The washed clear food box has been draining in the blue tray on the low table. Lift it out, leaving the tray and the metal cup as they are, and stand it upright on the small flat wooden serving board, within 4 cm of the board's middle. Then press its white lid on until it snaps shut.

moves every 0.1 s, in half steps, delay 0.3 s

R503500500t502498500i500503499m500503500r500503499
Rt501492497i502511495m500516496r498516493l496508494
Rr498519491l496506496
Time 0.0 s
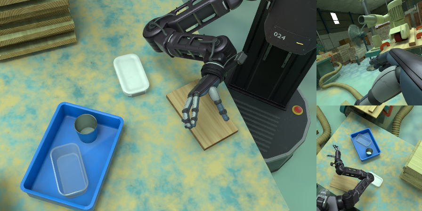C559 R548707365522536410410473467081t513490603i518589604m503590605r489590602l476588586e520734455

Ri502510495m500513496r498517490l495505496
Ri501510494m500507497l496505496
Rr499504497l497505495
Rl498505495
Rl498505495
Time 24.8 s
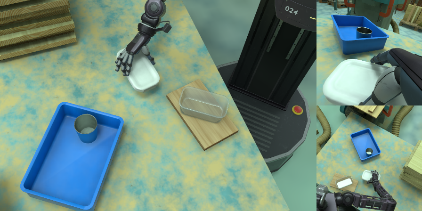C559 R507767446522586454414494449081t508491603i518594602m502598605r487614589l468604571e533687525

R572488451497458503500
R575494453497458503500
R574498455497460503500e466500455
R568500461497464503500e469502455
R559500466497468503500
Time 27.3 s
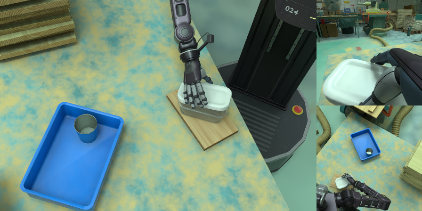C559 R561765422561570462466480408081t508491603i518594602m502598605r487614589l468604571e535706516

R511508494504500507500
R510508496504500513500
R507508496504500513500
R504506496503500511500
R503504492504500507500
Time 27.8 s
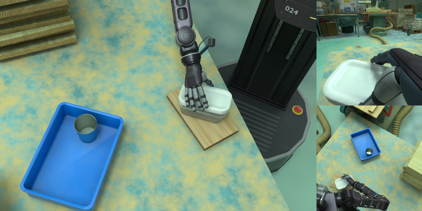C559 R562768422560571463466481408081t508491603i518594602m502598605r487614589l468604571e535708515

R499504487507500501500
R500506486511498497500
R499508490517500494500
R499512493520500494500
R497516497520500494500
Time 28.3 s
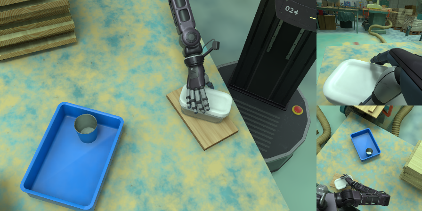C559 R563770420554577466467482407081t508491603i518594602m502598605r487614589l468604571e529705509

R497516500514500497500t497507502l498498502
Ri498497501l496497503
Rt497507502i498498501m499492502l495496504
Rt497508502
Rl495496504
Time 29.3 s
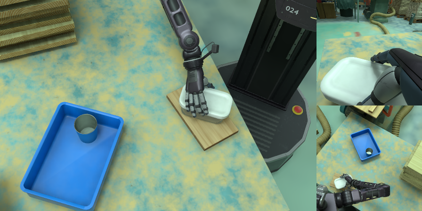C559 R562771419556579476468494406081t511489602i519596601m503597605r487614589l468603572e519698499

R503474503483502491500l505504496
R506482503480502491500
R500488506482502493500i499498501l500499501
R493494510487504496500l498499501e575546567
R490498510e549526544
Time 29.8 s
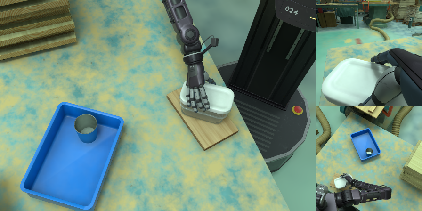C559 R562764420560574469466488407081t509489602i519595602m502597605r487614589l470606569e521697504

Re521510518
R500500497
hold
hold
R500508494500500503500
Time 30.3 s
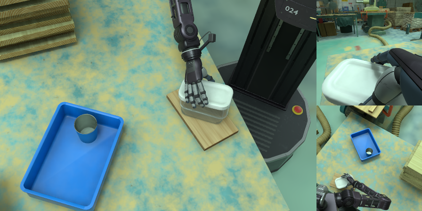C559 R561763422561570463464483408081t509489602i518595602m502597605r487614589l468605570e534705516

R499514490499500504500
R499518490
R500516494e528530506
R503514497e527524507
R504512499500500500500e517516503
R507508496
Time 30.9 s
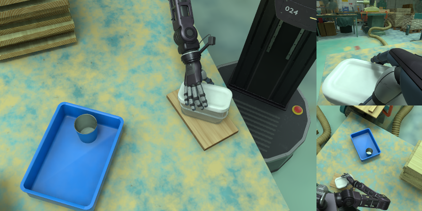C559 R561765420560570462464481409081t509489602i518595602m502597605r487614589l468605570e535707515

R513506493500500503500
R516506490501498507500
R511508494504498513500
R507506496504500513500
R499506499504502513500
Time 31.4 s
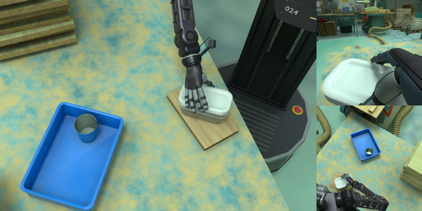C559 R562768420560571462464481409081t509489602i518595602m502597605r487614589l468605570e537710515

R499504499
R497502494503500503500
R499502493
R499500490503500500500
hold
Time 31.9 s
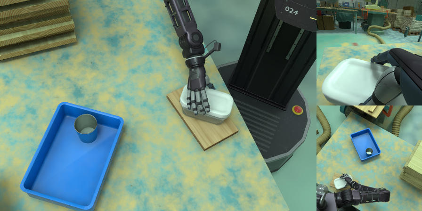C559 R563770419553577464466480408081t509489602i518595602m502597605r487614589l468605570e525703505

hold
R501500499
hold
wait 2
R501500496500498500500
hold
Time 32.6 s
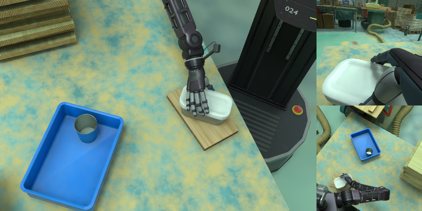C559 R562770418553577465466482408081t509489602i518595602m502597605r487614589l468605570e524703503

R500500494503500500500
R501502496506500500500
R501502496507500499500
R501502496506500497500
R499502496504500499500
R500504497506500500500
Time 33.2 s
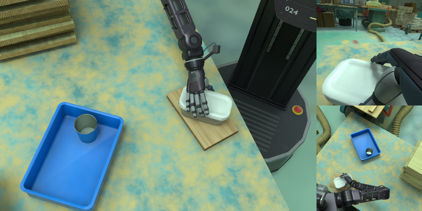C559 R562771417554578467467484407081t509489602i518595602m502597605r487614589l468605570e522702502

R499504496507500499500
R501504496507500499500
R501504496506500497500
R500504497506500497500
R500504497507500499500
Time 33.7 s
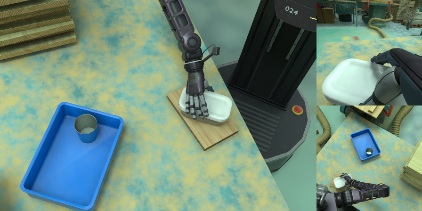C559 R562771417555578471466489406081t509489602i518595602m502597605r487614589l468605570e520701499

hold
R501502499503500500500
hold
hold
Rl500499501
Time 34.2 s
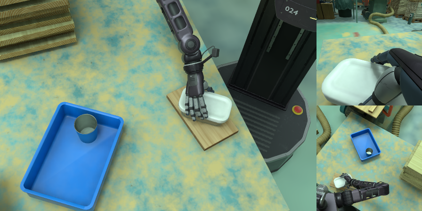C559 R562772416556579475466494406081t509489602i518595602m502597605r487614589l468605570e519700496

R503504500499500501500
R504510501497500500500
R503514503496500501500l499499502
R504516504496500501500l498498502
R504520504496500501500t497507502l498497504
R504522504497500500500
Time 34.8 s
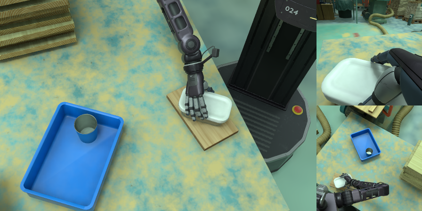C559 R562773416556579473466492406081t510489602i519595602m502597605r487614589l469604570e519700496

R504524504497500500500
R506526506497500500500l498499500
R506528506l496501497
R506530503l494502495
R506532503l491502495
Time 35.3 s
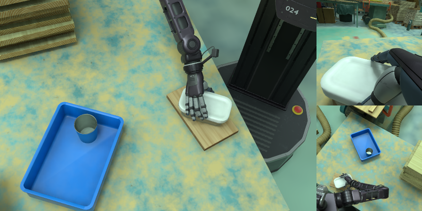C559 R562774417554579470467486406081t513487602i520597601m503598605r487614589l469605569e522704499

R504534501l489501495
R504536501l488499497
R499500496501500499500
hold
hold
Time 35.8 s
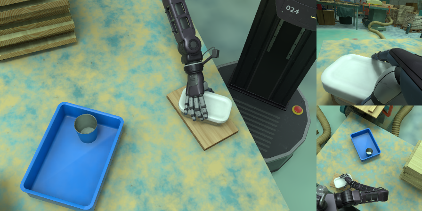C559 R562776417552579468468483407081t514485601i521601598m505602603r487615588l466610562e525707502

Rt497512504i498495503l512495509
Rl515493511
R503508500503500497500l514492512
R503506500t498512504l505495506
R503500500i498497502l499500499
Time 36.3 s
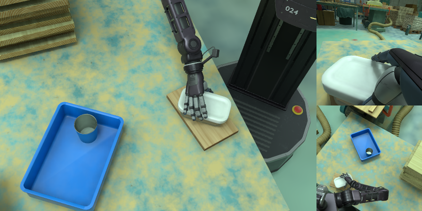C559 R562775417551579467468482407081t511485601i519598600m502601604r487615589l470606569e525706502

R503494500l491503495
R503488500
R501482499l487502496
R501480499l488501495
R501484499501500499500l490501495
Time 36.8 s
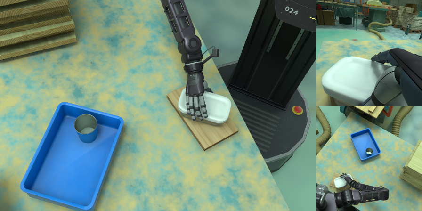C559 R562774417552579468468483407081t509487601i518597601m501600604r487615589l471605571e524705502

Rm502489503l496503494
R501496499i499498501l504505493
Rl511505493
R501498499
Rl504495509
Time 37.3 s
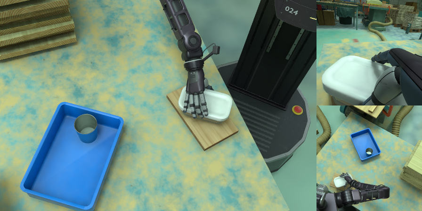C559 R562771417553579468468484407081t509487601i518597601m501600604r487615589l459607565e522702501

Ri500498501l499495508
hold
Rl498498502
Ri499498501l496500499
Rl495502495
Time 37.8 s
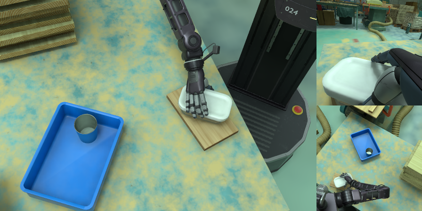C559 R562771417553579468468484407081t509487601i518596601m502600604r487615589l468606569e521701501

hold
hold
hold
R503502500499500501500
R503506503
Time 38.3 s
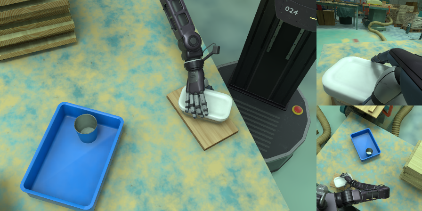C559 R562771417553579468468484407081t509487602i518596601m501600604r487615589l464606568e521701501

R501508504496500501500
R501508504l504500501
R501510507496500501500l507501500
R501510504l508502498
R500512500
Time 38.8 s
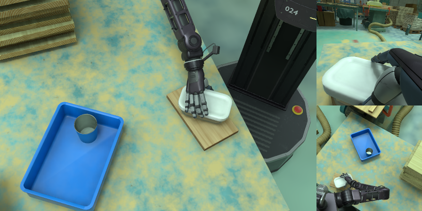C559 R562772418552578467468482407081t509487602i518596601m501600604r487615589l464606568e523703502

R501512499l500500499
R501510499l497497503
hold
R501498499
hold
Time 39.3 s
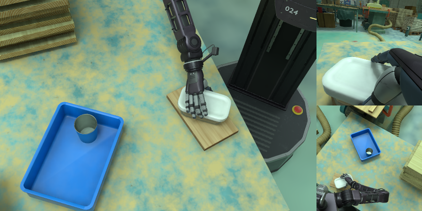C559 R562774418552578465468480407081t510487602i518596601m502601604r487615589l472607567e527706505

hold
hold
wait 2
Rt522496498i501511493m500513494l499499502
Rt522495497i502509495m500518490
Rt522495496i503508495m500519489l499499502
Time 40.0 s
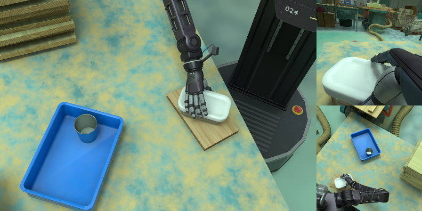C559 R562774419552578466468481407081t510488602i518596601m502601604r487615589l469605569e526706505

Rt506498498i502508494m500510493
Rt495501501i501508494m500500501l499498502
Rt490502502i500507495m500495504l498498502
Rm500495504l498497502
Rt496501501i499501499
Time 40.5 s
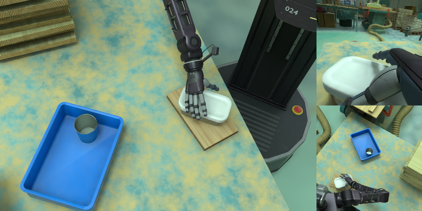C559 R562774419552578466468480407081t533483599i520605596m502620593r487615589l468604571e526706505

hold
Rm500499501l500500501
Rl502499502
Rl503498503
Rl503499502
R504490499
R504472499l500501500
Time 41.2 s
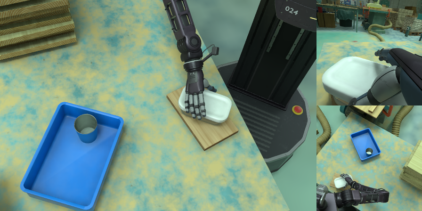C559 R562774419552578465468480407081t523485601i520610592m502614598r487615589l468603572e526706505

R496450499501500499500t499500500l498501499
R486432503504500496500t495495498i501501499m501500499
R479432504504498493500t493493497l498501498
R476446504506498492500t494492496
R475464506504498490500t496494497
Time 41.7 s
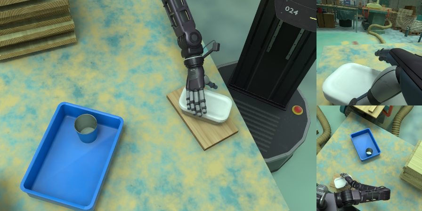C559 R561768419552578466468481407081t523485601i520610592m502614598r487615589l469603573e523701504

R475470506504498490500t497496498m501501500l499502497
R473472507506498492500e500468514
R472472506506498492500e486452491
R472472506506498492500
R470468507506498489500
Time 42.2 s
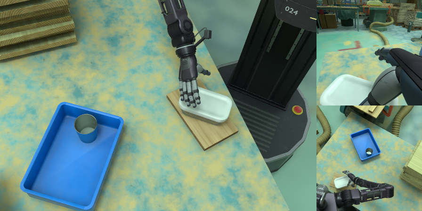C559 R555756421558575470468487406081t515476597i520611591m503615597r487615589l468602573e518687505

R472468508506498489500
R472470508506498489500
R479478507
Re494482497
R500496500501500499500
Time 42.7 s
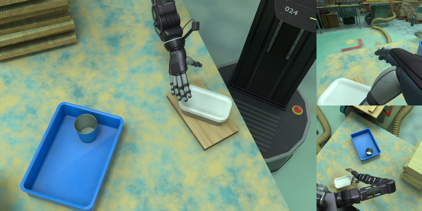C559 R547749423564572474469494405081t514476597i521611591m504615597r487615589l468603573e514674501

hold
R503500500
hold
hold
hold
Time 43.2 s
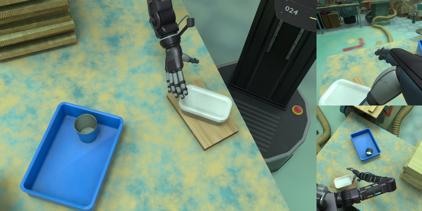C559 R545747424566571476469496405081t514476597i521611591m504615597r487615589l468603572e513669499

hold
hold
hold
hold
hold
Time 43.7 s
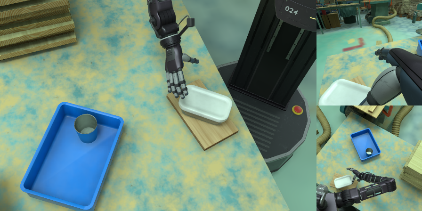C559 R545747424566571476469496405081t514476597i521611591m504615597r487615589l468603572e513669499

hold
hold
hold
hold
hold
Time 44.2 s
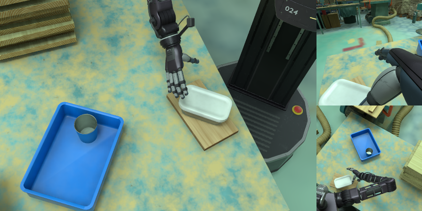C559 R545747424566571476469496405081t514476597i521611591m504615597r487615589l468603572e513669499

done
